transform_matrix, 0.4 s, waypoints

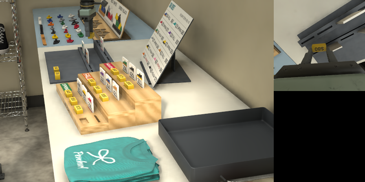R 657 357 105, 1 0 -100, -41 -91 0, 43. Base. Camera 402 -1795 612, 20 91 -35, 97 -23 -2
matrix: 0.910 -0.415 0.007 0.657 -0.415 -0.910 -0.002 0.357 0.007 -0.001 -1.000 0.105; gripper: 0.043
base: 0.000 0.000 0.000

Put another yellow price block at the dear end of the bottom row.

matrix: 0.766 -0.643 -0.001 0.648 -0.643 -0.766 -0.007 0.298 0.004 0.006 -1.000 0.140; gripper: 0.037
